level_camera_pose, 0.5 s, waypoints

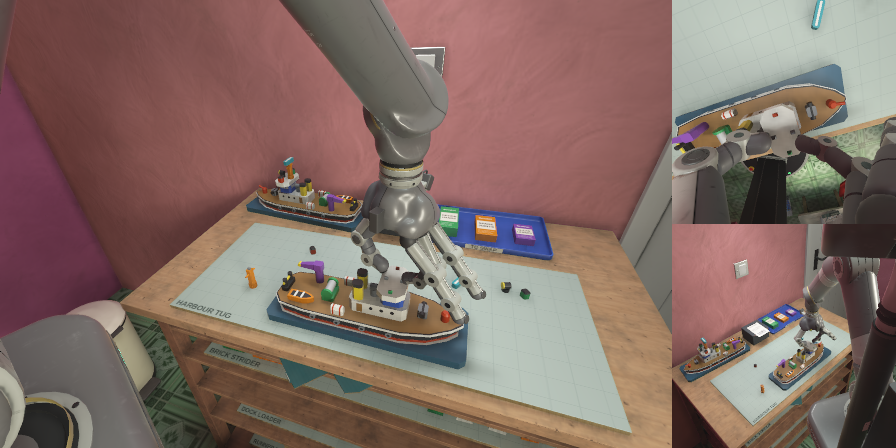R 79 379 434, 0 100 0, 75 0 -66, 28, tips 0 -27 158, 30 125 157, 0 24 160, -30 124 157. Base. Camera 505, -3 53 85, 100 5 0
R520595358500600500575500434028t500500500i500500500m500500500r500500500 B500500500

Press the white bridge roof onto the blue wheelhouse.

R520595358500600500547500412017t500503500i500501499m500498500r500501500
